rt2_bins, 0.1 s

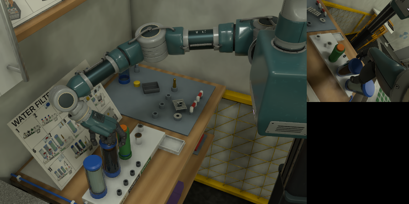R 531 2 191, -1 1 -100, -99 -12 1, 67, tips 14 6 124, 23 88 126, 6 88 126, -10 40 66, -21 39 60. Base. Camera 283 708 962, 10 -76 -64, -99 -12 -2

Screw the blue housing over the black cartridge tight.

0 128 127 128 128 128 128 76 128 128 128 128 128 128 128 128 128 128 128 128 128 128 128 128 128 128
